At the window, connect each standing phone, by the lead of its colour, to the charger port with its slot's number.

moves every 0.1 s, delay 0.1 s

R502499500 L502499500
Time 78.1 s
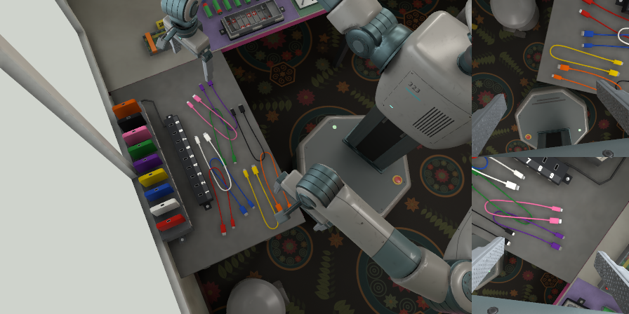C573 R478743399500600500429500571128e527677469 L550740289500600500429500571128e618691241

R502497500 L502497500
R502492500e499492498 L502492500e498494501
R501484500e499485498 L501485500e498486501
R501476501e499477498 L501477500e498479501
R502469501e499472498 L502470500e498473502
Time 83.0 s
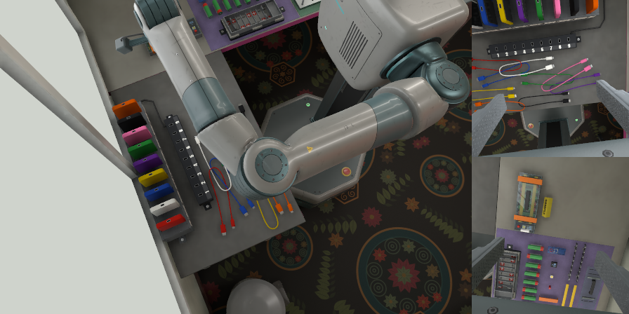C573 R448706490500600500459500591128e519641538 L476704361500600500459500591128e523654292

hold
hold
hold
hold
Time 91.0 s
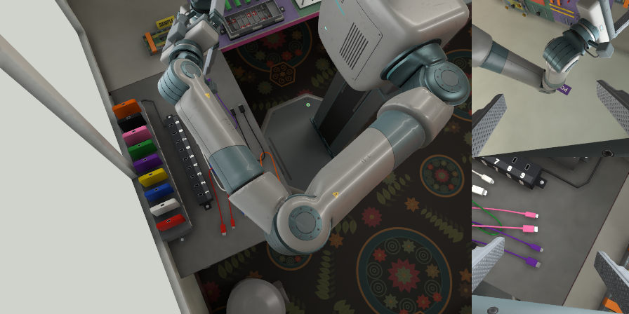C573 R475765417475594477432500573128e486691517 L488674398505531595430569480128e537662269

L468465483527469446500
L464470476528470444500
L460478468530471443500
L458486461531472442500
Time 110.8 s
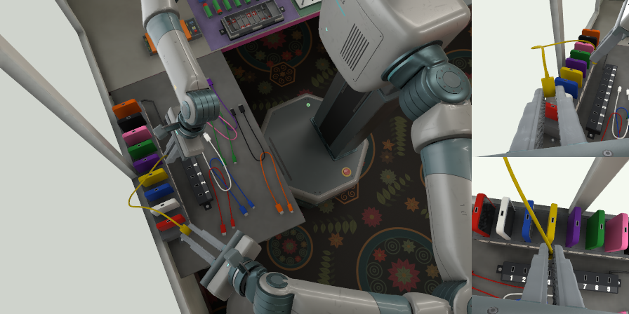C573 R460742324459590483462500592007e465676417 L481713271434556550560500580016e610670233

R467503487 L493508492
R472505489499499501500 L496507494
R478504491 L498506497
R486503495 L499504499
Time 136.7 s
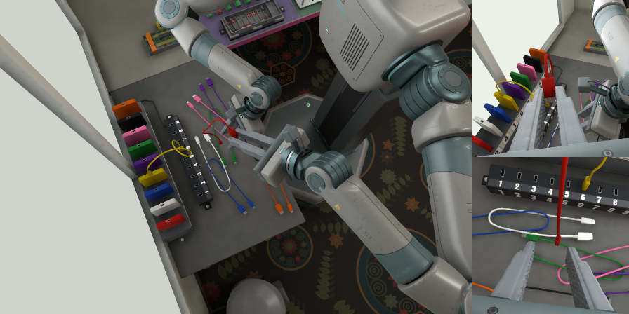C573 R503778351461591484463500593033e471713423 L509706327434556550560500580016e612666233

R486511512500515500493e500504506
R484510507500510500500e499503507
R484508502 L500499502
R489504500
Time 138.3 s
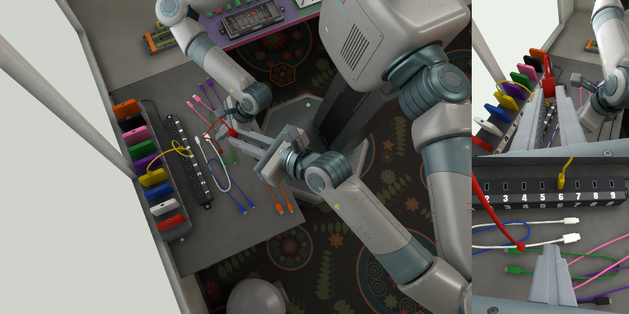C573 R496783354459591491479500598000e471715426 L509706327434556550560500580016e612667233

hold
hold
R501500501500500500540
hold
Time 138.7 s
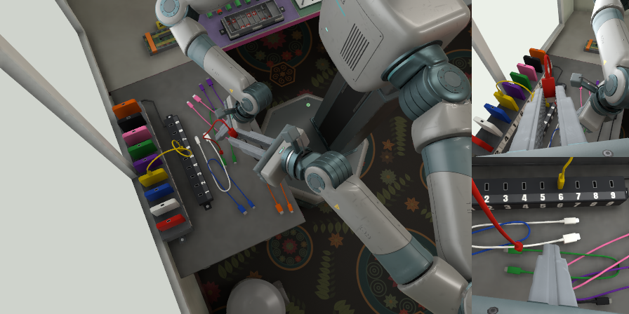C573 R496783354459591491479500598000e471715426 L509706327434556550560500580016e612667233

hold
hold
hold
hold
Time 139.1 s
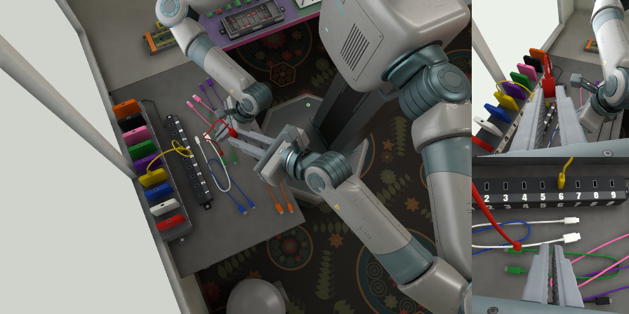C573 R496783354459591491479500598037e471715426 L509706327434556550560500580016e612667233

hold
hold
R501498501499500501508
R505494503
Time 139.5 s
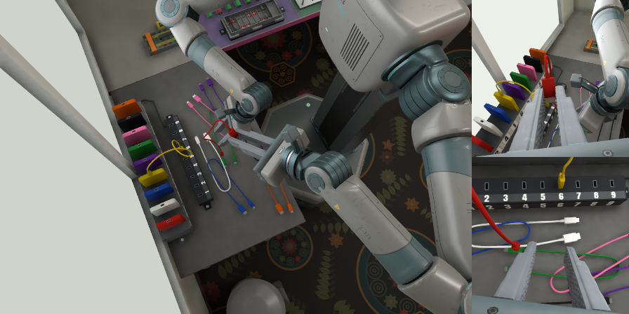C573 R496783354459591491479500598048e471715426 L509706327434556550560500580016e612667233

R511489504500500500510
R517483505500500500500e499489489
R521479506500500500506e497479483
R521479506e496472480
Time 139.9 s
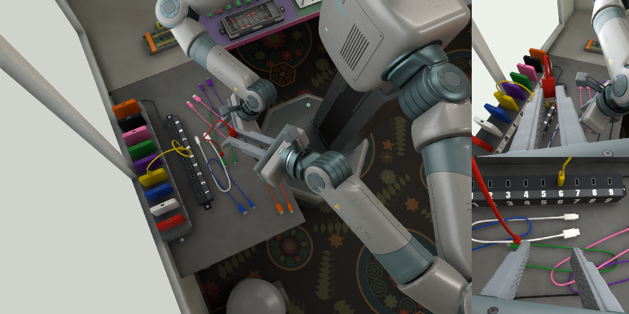C573 R501779355459591491479500598064e471712423 L509706327434556550560500580016e612666233

R518482506e496470480
R512488504e497476485
hold
R503497502
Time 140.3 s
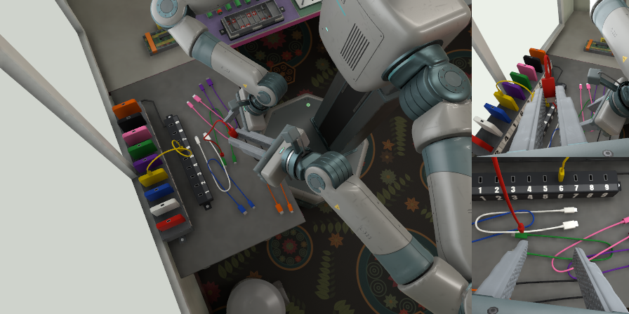C573 R505774356458590491479500598064e470705418 L509706327434556550560500580016e612666233

hold
hold
hold
R499506492500499501492e501493491
R498513482499498503481e504490481
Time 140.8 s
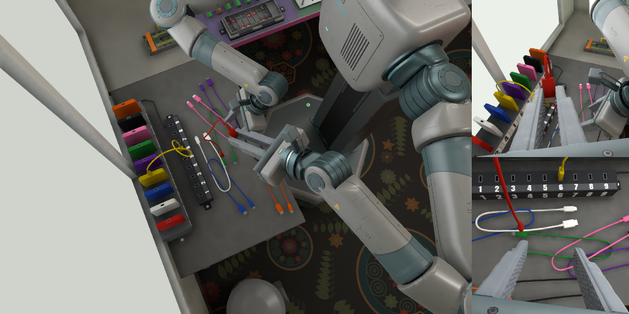C573 R506774356459591491479500598063e470703416 L509706327434556550560500580016e612666233

R496520472499497504500e508493474
R495522468499497505489e511501474
R492521470499497504500e510506481
R489519475498498503492e508507488
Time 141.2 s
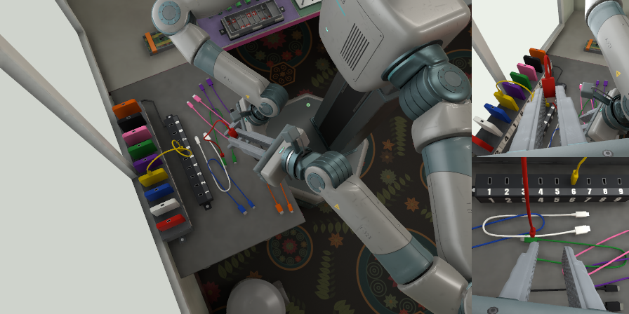C573 R504781347455589489476499597034e473703408 L509706327434556550560500580016e612666233

R485515483
R484510490499499501500
R488505495
hold
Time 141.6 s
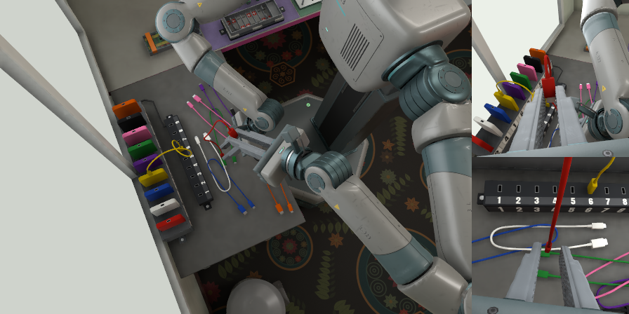C573 R500785341453588488475500597026e473704407 L509706327434556550560500580016e612666233

hold
R500499501499500500474
hold
hold
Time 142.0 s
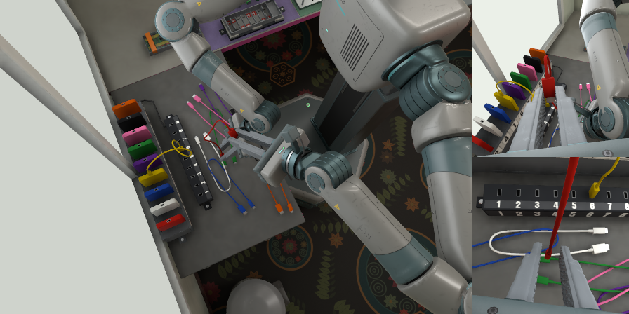C573 R498786341453587488474500597007e473704408 L509706327434556550560500580016e612666233

hold
hold
hold
R502492496 L501499489
R503485490500499500500 L500499475500499500500
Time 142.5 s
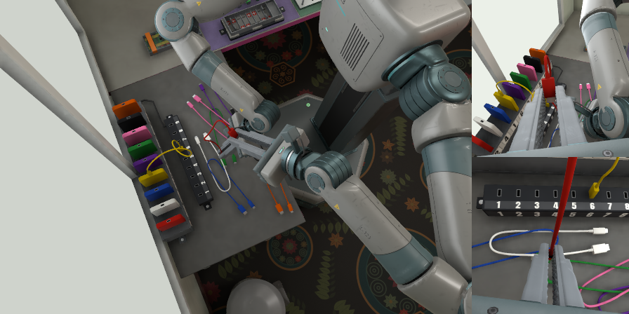C573 R498786341453587487474500597007e473704408 L509706327434556550560500580016e613667233

R505475482500498500500 L498499456
R506468477e504479481 L497499444
R506464475500497500500 L496499436
R506463474500497500500 L496498434
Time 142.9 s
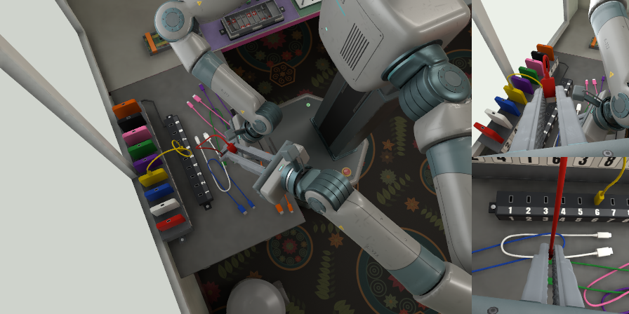C573 R499778334453587487473500596007e474698402 L508706312434556550560500580016e625668233

R504463473500497500500 L495499433
R502463472500497500500 L495499434499500499500
R497463469500497500500e506474482 L494500434e509503502
R493464466500497500500e506474483 L494502434e505503500
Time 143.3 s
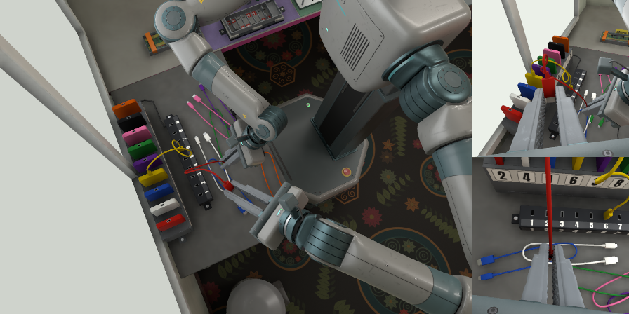C573 R500767326454588486470500595007e475692398 L506706292434556550560500580016e631671233

R487465462500497500500e506474484 L493504434e500502499
R483465460499497499500e507477485 L492506434e496502499
R480466459499497499500e508478485 L491506434
R478467459499496500500 L491506435
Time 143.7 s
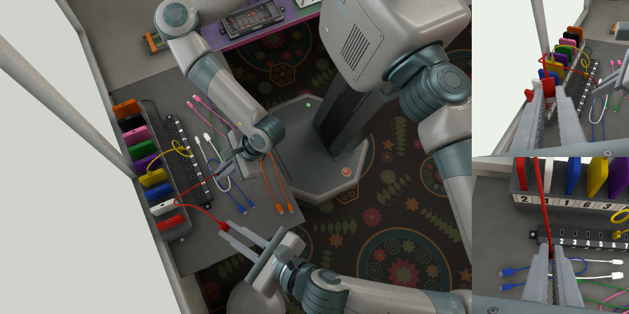C573 R495755312455588484466500594007e478681391 L502708267435557550560499580016e631671233

R472470459499496500500 L490507438
R468473460 L489508444
R468480468499498500500 L490507457
R473487477 L491505471
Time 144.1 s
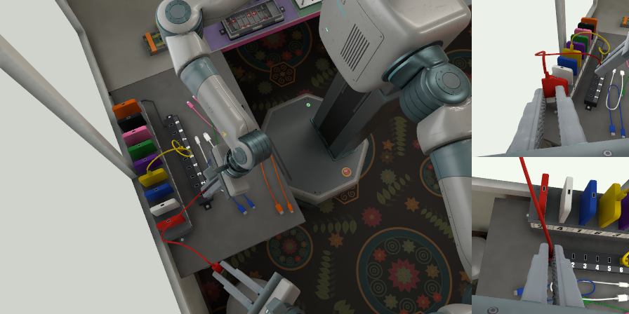C573 R487746300456588483463500593007e480677388 L499710248435557550560499580016e627672233

R478492485500498501500 L493503482
R480495488e505496493 L494502488
R475496486 L494504487
R469498482499499500500 L493506485
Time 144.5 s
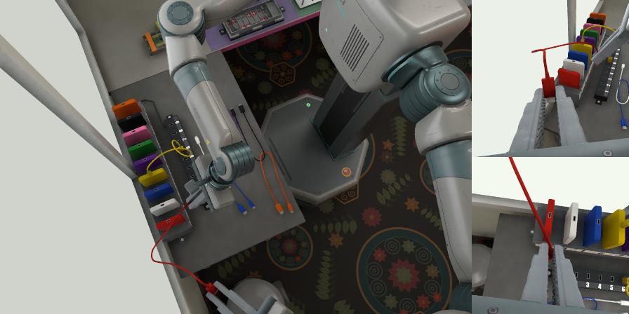C573 R478743292456588482461499592007e482675385 L496712239434557549560500580016e621673232

R466501482 L493508485
R467503484 L493508489
R472504488 L496508493
R477504491 L498506496
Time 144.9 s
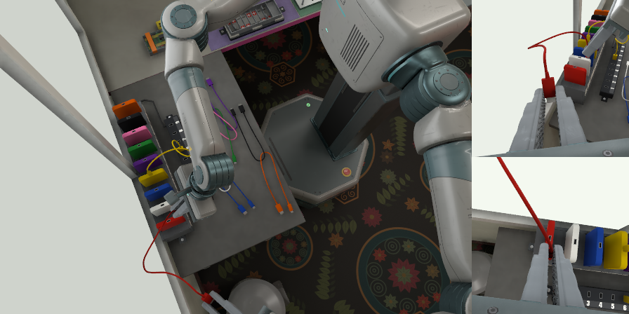C573 R468743287457588482461500592007e483676383 L493715234434557550560500580016e618674232

R486502495 L499504499
R493501498
hold
hold
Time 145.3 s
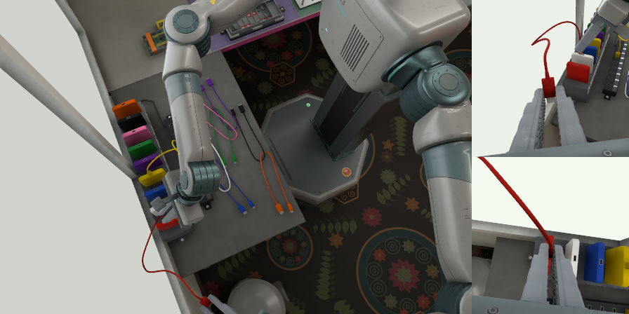C573 R461745284457588481461500592007e484678382 L492717233434557549560500580016e616675232

hold
hold
R499507501
R498515501
R498522501501500499500e506514495
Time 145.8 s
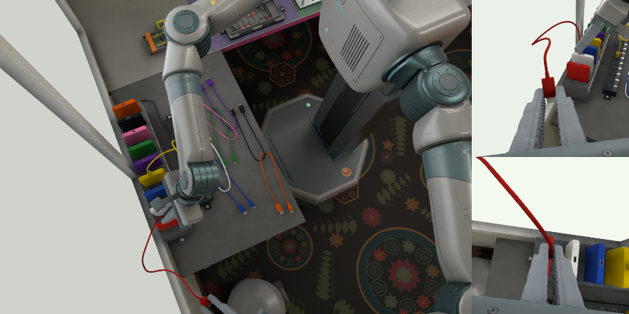C573 R461745284457588481461500592007e484678382 L492717233434557549560500580016e616675232

R498523500e507514494
R499520501e506512495
R500516501e505509496
R501511502e504508496
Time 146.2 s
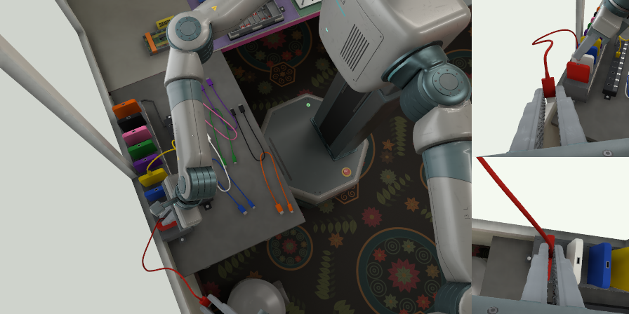C573 R460753283457589482461500592007e485682381 L492717233434557549560500580016e616675232

R500508502
R500507502
R500509502
R500512502
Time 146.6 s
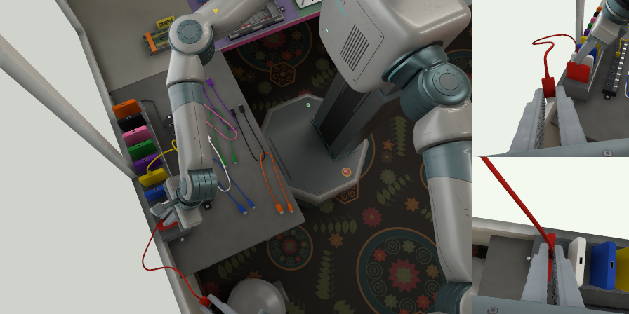C573 R460756283457588482461500592007e486684381 L493717233434557549560500580016e616675232

R501514502 L500499501
hold
hold
hold
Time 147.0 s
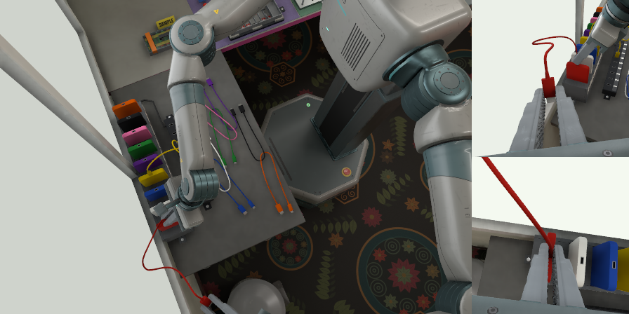C573 R460757283456588481461500592007e486685380 L493717233434557549560500580016e616675232

R501505502
R501500502
R501497502
R501495502
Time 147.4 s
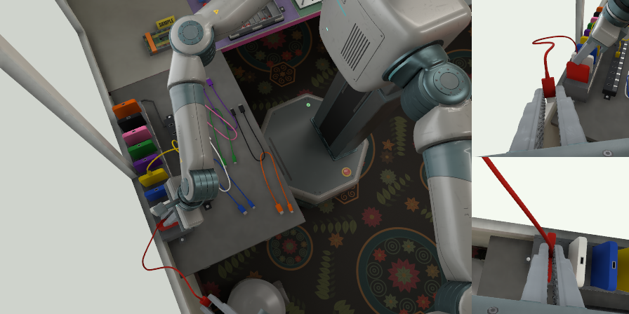C573 R460757283456588482461500592007e486685380 L492717233434557549560500580016e616675232

R501494502
hold
hold
hold
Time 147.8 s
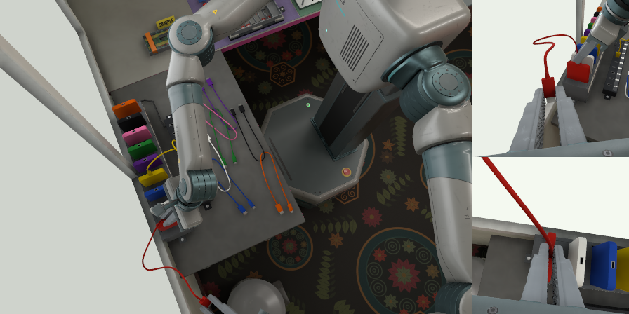C573 R460756283457589482461500592007e486685381 L493717233434557549560500580016e616675232

R500498502
hold
R501500502
R501503502
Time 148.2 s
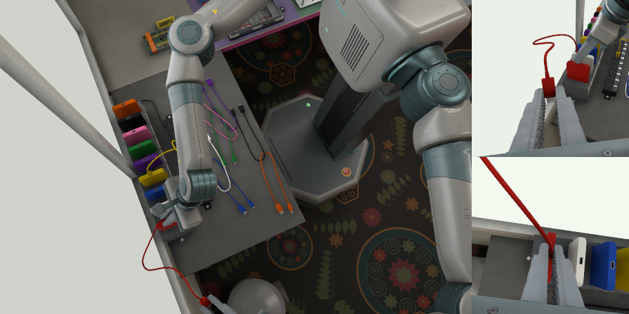C573 R460756283457589482461500592007e486684381 L492717233434557549560500580016e616675232

R501504502
hold
R501501502500500500512
hold
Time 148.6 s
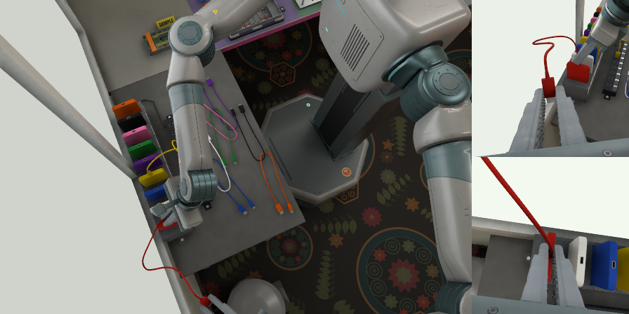C573 R460757283457589482461500592007e486685381 L493717233434557549560500580016e616675232

hold
hold
R504493503 L503502508
R509484506 L507509518
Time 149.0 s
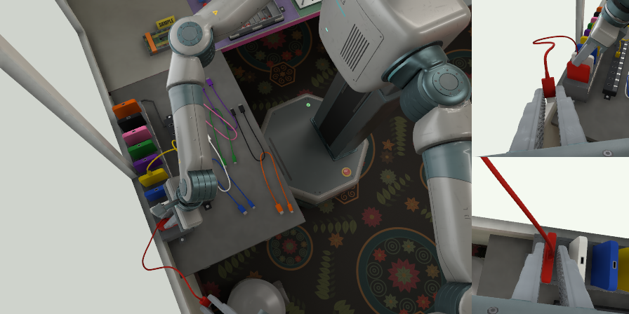C573 R460757283457589482461500592019e486685381 L493717233434557549560500580016e617675232

R520477511500500500503e495485504 L512518531
R535476517e493485507 L516526543
R548480524499499500506e490486511 L519531551
R556486530498498499500e489490512 L521534556
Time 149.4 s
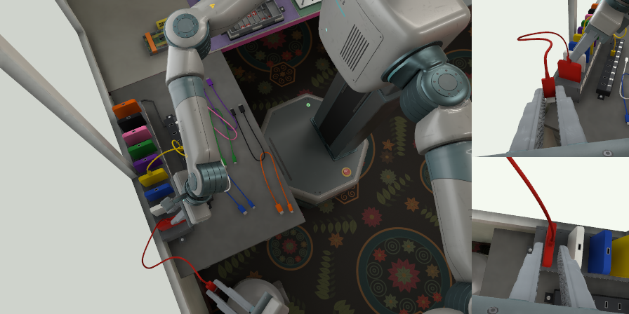C573 R468751287457589482460500592025e484681383 L496724243434557549560500580016e622676232

R555492536496496497500e483496522 L521535557
R548498541493492494500 L521536557
R538503544490488491500 L519534558
R528507545488486488500 L516535559e506505501
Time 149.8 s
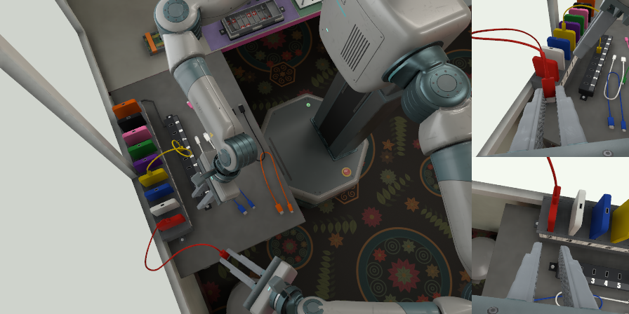C573 R485749297461588474455506589025e478679391 L503736261434557549559500580016e630679233

R522509545487485487500 L511534560e496505500
R520509544487484487500 L505534561e487505498
R520509543487484487500 L500533561e477507497
R520509543487484487500 L497532560e468504496
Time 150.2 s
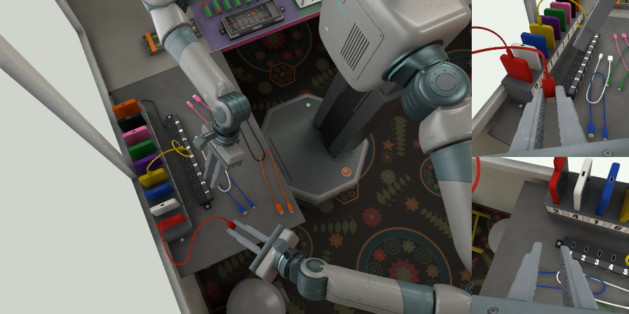C573 R493752312479587455443526578025e467686413 L507748280434557549560500580016e631680233

R518507540488486487500 L496528555
R514505533491489489500 L497523546
R512504527493491491500 L498517538e470503499
R511504522494493493500 L498515533e479514500
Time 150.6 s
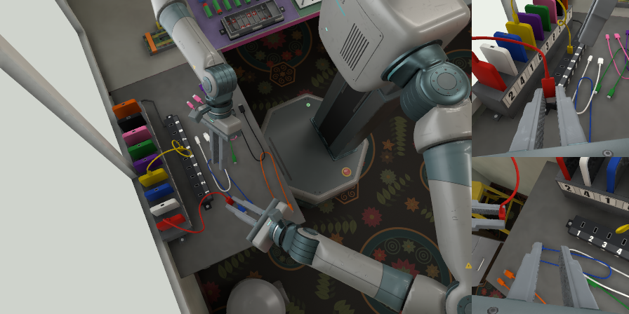C573 R498754324498582443436543564025e463695437 L506758297434557549560500580016e621681232

R511505520494493493500 L498516532
R514510519494493493500 L497518537
R516515517494493493500 L496521541e483542506
R518520512495494494500 L496521542
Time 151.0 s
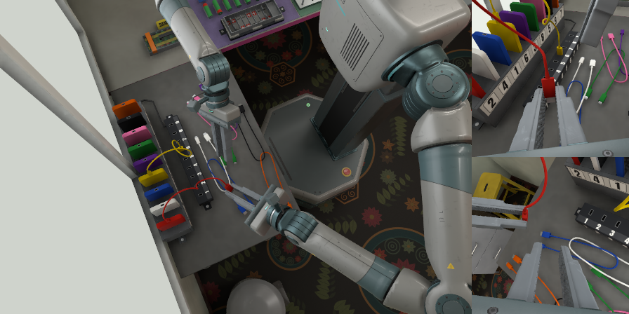C573 R503757331511577437435554554025e464701452 L505765310435557549560500580016e614692234

R517522504 L496518537
R513519498 L497513527
L499507515
hold
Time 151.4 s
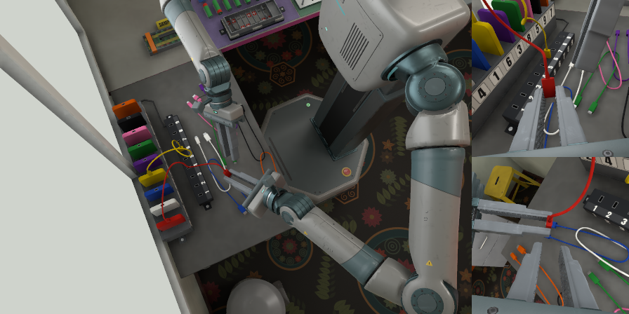C573 R508764331515575435435557550025e466707453 L504770320434557549560500580016e610703236

L500500503
R501500502
L500499502
hold
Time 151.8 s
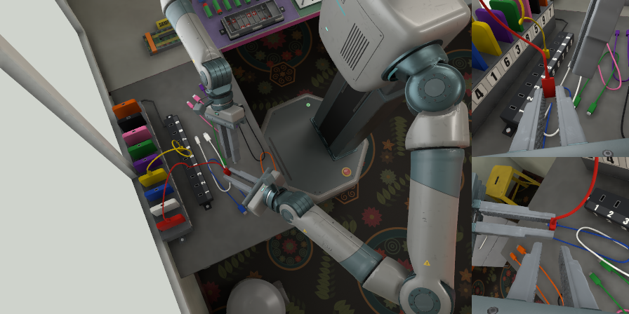C573 R508764331515575435435557550025e466708453 L504770320434557549560500580016e610703236

hold
R497500495
R493501488
R490501482
R489501480499499500500
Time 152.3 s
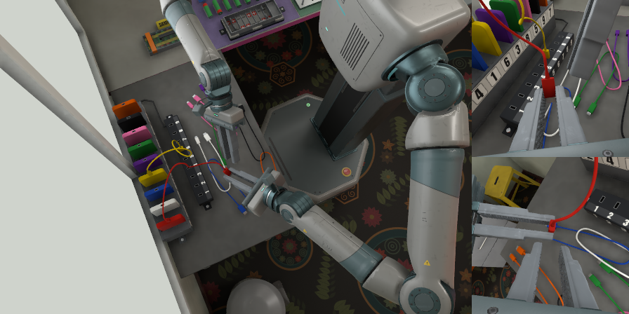C573 R507765329515575435435557551025e466708452 L504770320434557549560500580016e610703236

R489501481e498494485
R490501484
R493500490
R497499495
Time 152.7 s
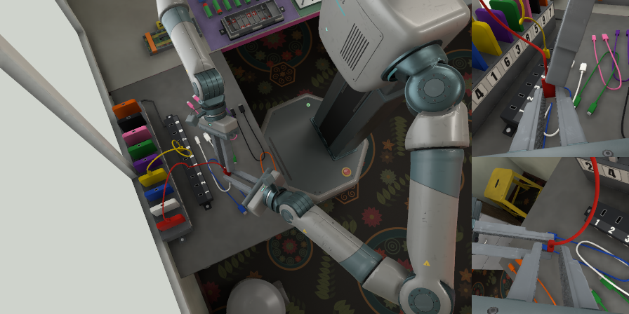C573 R503765322516574435435558550025e465706446 L504770320434557549560500580016e610703236

hold
R501499501500500500475
hold
hold
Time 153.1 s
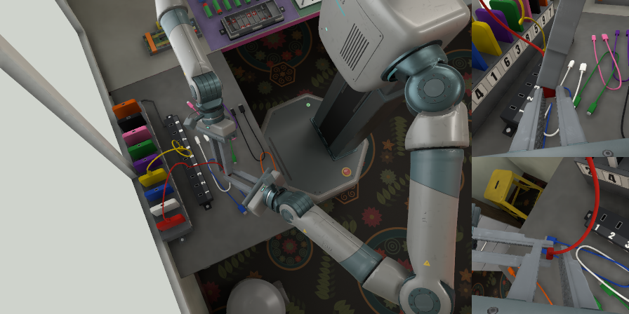C573 R502765321516574435435558550016e465706445 L504770320434557549560500580016e610703236

hold
L501499501500500500514
hold
hold
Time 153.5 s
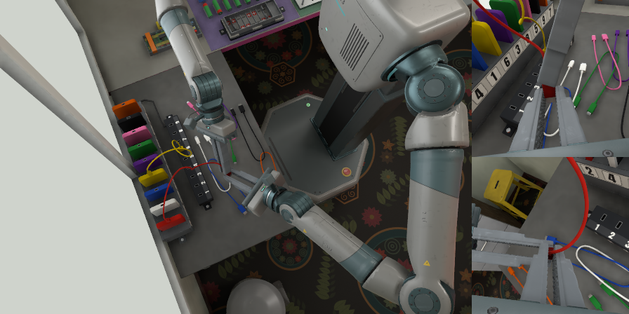C573 R502765321516574435435558550008e465706445 L504770320434557549560500580030e610703236

hold
L502498501
L510491495
L519484488500500500503
L524479477500501500500
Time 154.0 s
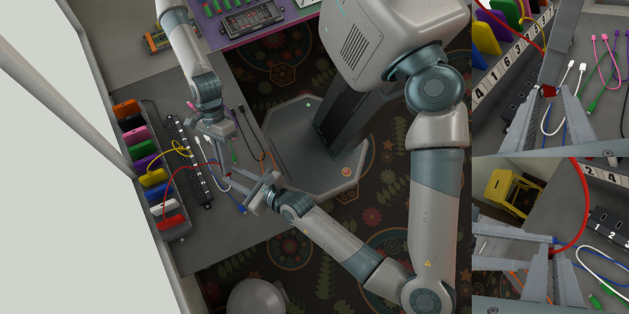C573 R502766321516574435435558550008e465706445 L505769319434557549560500580030e613700235

L525479470e530463494
R500499501 L522481467500502500504e527461495
R498501501501501501500 L516487470500502500500
R497502501502502502500 L509491474
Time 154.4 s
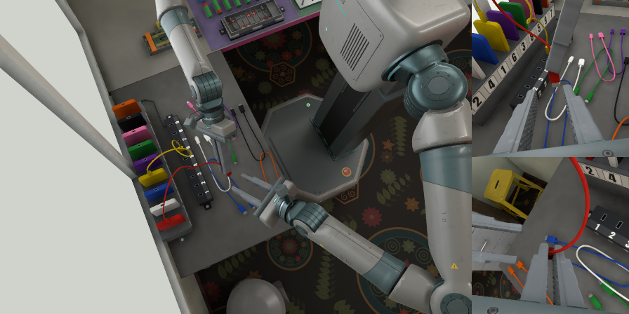C573 R502765321516574435435557550008e465706445 L513763309435557550561500579037e623688233

R496502501503503503500 L504495477
R496502500503504504500 L502496477499501500500
R496502500503504504500 L503497478499502500500
R496503500504505504500 L504496477500502500505
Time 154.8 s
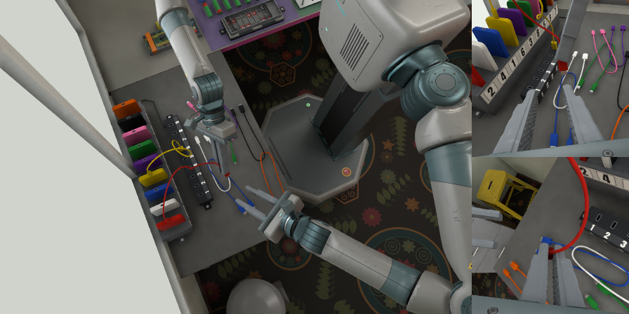C573 R501767321511577437435554554008e465706443 L514761300436557551562500578037e626682233

R492505501506507506500 L505496467500503500500
R489507500508509508500 L506495455500504500507
R486509500511512510500 L506494452
R484510500512513511500 L505494457500503501500
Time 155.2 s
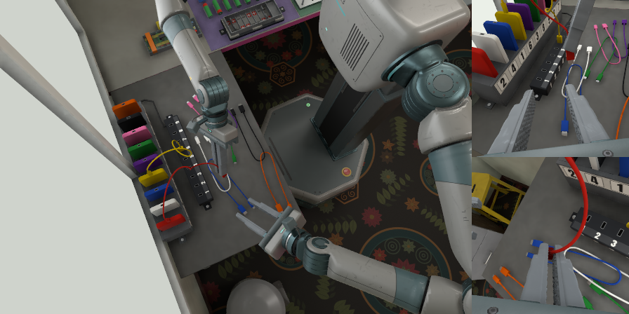C573 R498768321503581441436547561008e465705439 L516761290438558552564500577044e632684234

R484510500513514512500 L503495471500502501500
R484511501513515512500
R484511502514515512500
R484510502514515511500e511491455
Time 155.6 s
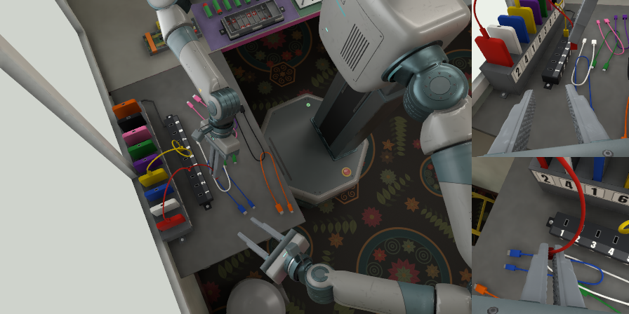C573 R492773320482588457443527578008e468704424 L517759278439557555567500575044e635685234

R481510500514515511500
R479512499514514510500
R478514497511512508500
R476515495508509506500
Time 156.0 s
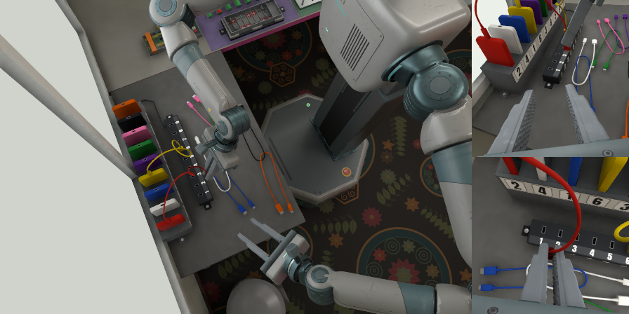C573 R486777320466591476455507589008e472702410 L517759278439557554566500575044e635685234

R477514494
R478512493502502502500
R484509495
hold
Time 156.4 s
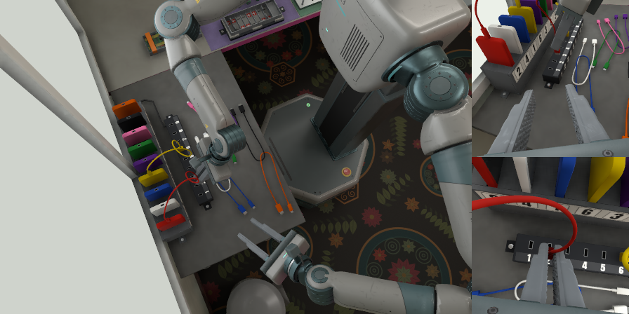C573 R478782318461591484461500592008e474703406 L516759278439557554566500575044e635685234

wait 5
L500498501
hold
hold
hold
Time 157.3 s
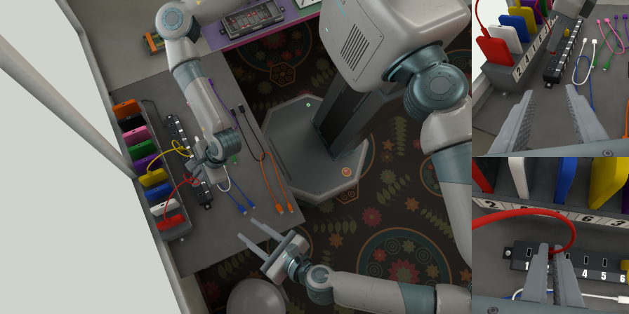C573 R477783317461591484461500592008e474704406 L516759278439557554566500575044e635685234

R501506501499500501500
R501513502
R501516502499500501500e504509498
R500514501e503506498
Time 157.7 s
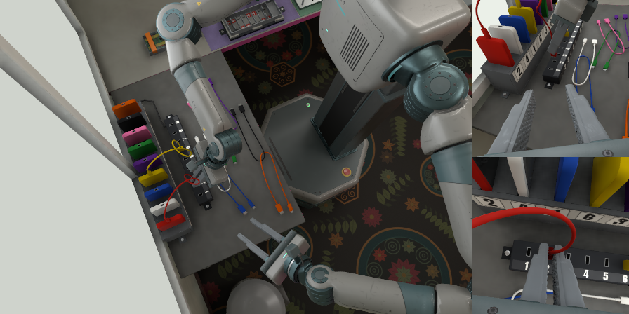C573 R477786317460590483461500592008e474706406 L516759278439557554566500575044e635685234

R500510501
R501509501
R501508502
R501510502
